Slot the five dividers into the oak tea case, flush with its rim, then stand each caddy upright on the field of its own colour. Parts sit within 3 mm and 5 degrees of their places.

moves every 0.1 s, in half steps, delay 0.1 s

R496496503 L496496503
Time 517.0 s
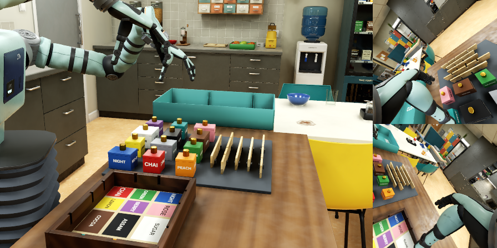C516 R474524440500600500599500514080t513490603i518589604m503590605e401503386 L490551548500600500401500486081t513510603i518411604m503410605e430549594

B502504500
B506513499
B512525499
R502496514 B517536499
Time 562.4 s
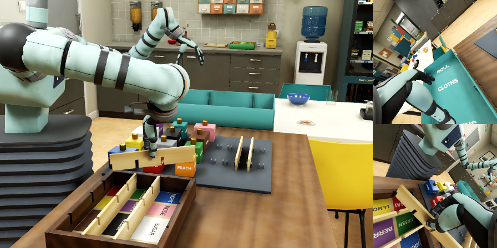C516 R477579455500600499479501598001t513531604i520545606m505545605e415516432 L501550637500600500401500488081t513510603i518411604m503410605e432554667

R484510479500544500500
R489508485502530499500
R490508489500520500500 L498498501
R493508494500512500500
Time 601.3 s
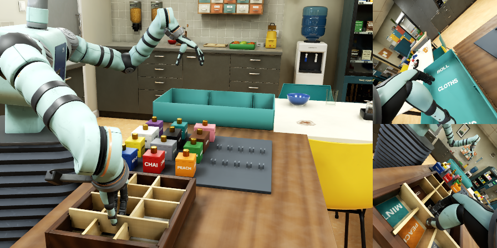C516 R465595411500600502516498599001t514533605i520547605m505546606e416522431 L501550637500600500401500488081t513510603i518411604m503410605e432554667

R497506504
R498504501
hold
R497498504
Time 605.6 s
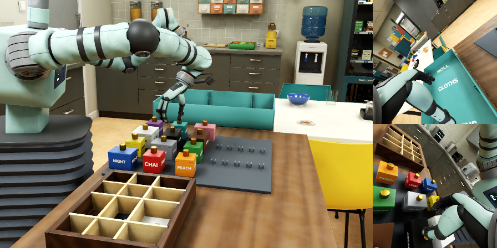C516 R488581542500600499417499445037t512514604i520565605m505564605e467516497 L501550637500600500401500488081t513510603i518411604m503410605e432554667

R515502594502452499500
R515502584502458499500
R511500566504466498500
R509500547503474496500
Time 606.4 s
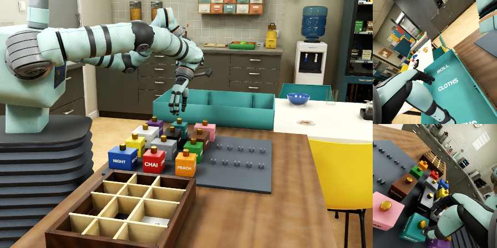C516 R492582569500600500452500412037t512514604i520565605m505564605e461517535 L501550637500600500401500488081t513510603i518411604m503410605e432554667

R499502503
R497502499
R496502497
hold
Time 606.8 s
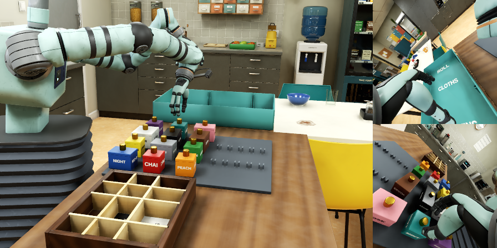C516 R493584571500600500453499412037t512514604i520565605m505564605e460518538 L501550637500600500401500488081t513510603i518411604m503410605e432554667

hold
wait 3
R497498493
R496498491
hold
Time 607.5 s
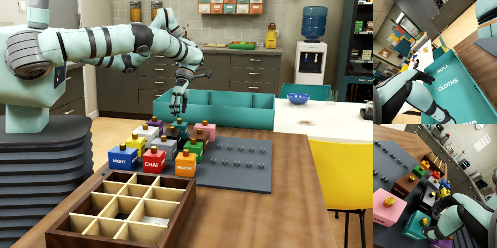C516 R493584570500600500453500412037t512514604i520565605m505564605e460519537 L501550637500600500401500488081t513510603i518411604m503410605e432554667

hold
hold
R496506497t500506500i500495500m501495500
R496514497
R497522495i500495500m500495500
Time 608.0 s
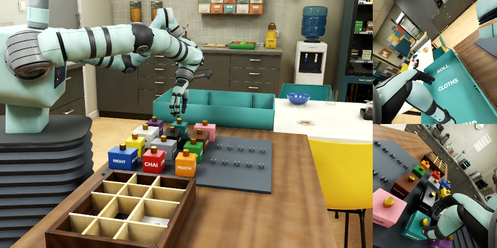C516 R493585570500600500453500412035t513515605i520564605m505563605e460519537 L501550637500600500401500488081t513510603i518411604m503410605e432554667

R497528495t500504500i500495500m500495500
R496522497t500504500i500495500m500495500
R496512497t500504500i500495500m500495500
R496506497t500504500i500495500m500495500
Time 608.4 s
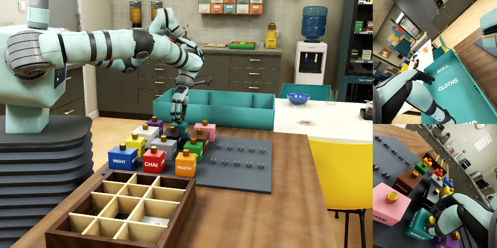C516 R493590570500600500453500412023t513521605i520557605m506557605e460523537 L501550637500600500401500488081t513510603i518411604m503410605e432554667

R496500497t500504500i500495500m500495500
Rt500505500i500494500m500494500
Rt500505500i500494500m500499500
Rt500506500i498497500m499495500
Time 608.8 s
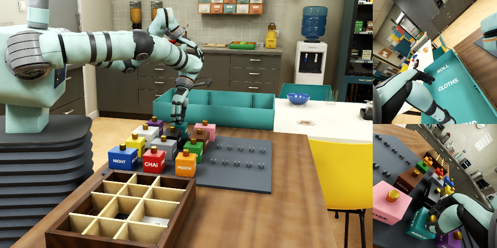C516 R493591570500600500453500412013t513525605i520551606m506552606e460524537 L501550637500600500401500488081t513510603i518411604m503410605e432554667

Rt500512497i498493498m499493497
Rt499513497m499493497
Rt498513496
hold
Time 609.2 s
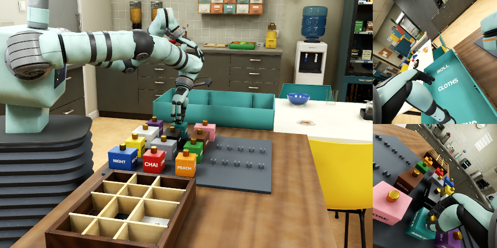C516 R493591570500600500453500412010t512527605i519548606m505551606e460524537 L501550637500600500401500488081t513510603i518411604m503410605e432554667

hold
Rt501512497
hold
hold
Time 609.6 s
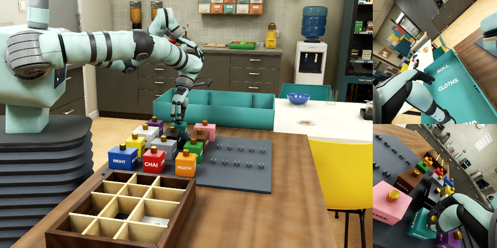C516 R493591570500600500453500412010t511527605i519548606m504551606e460524537 L501550637500600500401500488081t513510603i518411604m503410605e432554667

hold
R496496497t501506499i500497499m500497499
Rt500500499i500499500m500499500
R496494497t500499500i500501500m500501500
Rt500499500i499502500m500502500
Rt500498500i500503500m500503500
Rt500498500i500503500m500503500
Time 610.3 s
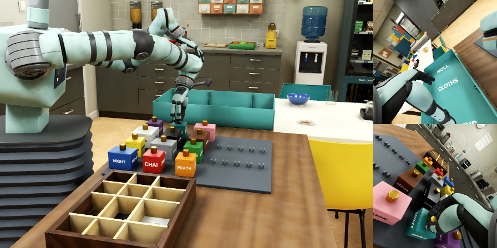C516 R493591570500600500453500412014t511525605i519549606m504553607e460523537 L501550637500600500401500488081t513510603i518411604m503410605e432554667

Rt501494499i500509500m500507499
Rt501494499i500510500m501507499
Rt502495499m501504499
Rt501507500i501494500m501495500
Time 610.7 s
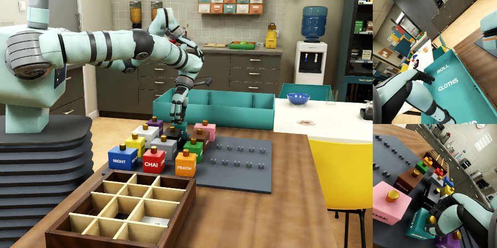C516 R493591570500600500453500412025t511520605i519557606m504559606e460523537 L501550637500600500401500488081t513510603i518411604m503410605e432554667

R495496498t501508500i501493500m500494500
R493498499i500492499m500494500
Rt500506499i500492499m500494499
R496500497t500501500m500494500
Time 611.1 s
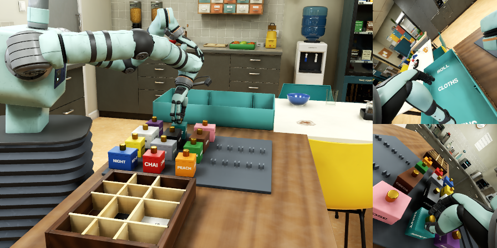C516 R492591570500600500453500412016t513525605i520553606m505555606e460523537 L501550637500600500401500488081t513510603i518411604m503410605e432554667

Ri500499500m500495500
Rt500502499i499498499m500500499
R496498497t501508498i499496499m500498499
Rt501513496i499494498m500496498
R496498497t501511497
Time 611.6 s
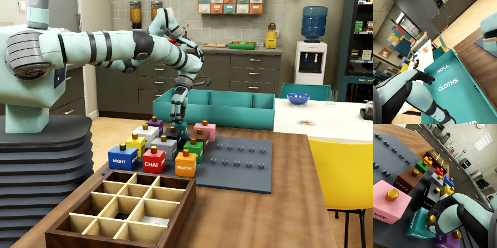C516 R492591570500600500453500412011t513526605i520549606m505551605e460524538 L501550637500600500401500488081t513510603i518411604m503410605e432554667

Rt501511497
Rt500504500i498494498m499495499
Rt500508499i498493498m499493497
hold
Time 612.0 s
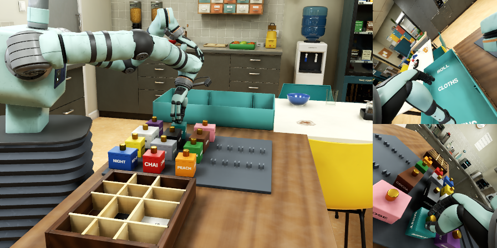C516 R492591570500600500453500412011t512525605i520548605m505550605e460524538 L501550637500600500401500488081t513510603i518411604m503410605e432554667

Rt500510498i498495498m499495497
hold
Rm500496498
hold
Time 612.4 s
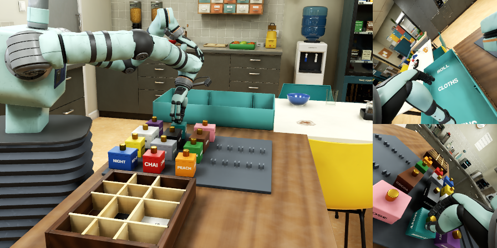C516 R492591570500600500453500412010t512525605i519548605m504549605e460524538 L501550637500600500401500488081t513510603i518411604m503410605e432554667

hold
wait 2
R496470495
R495442489
R488420470
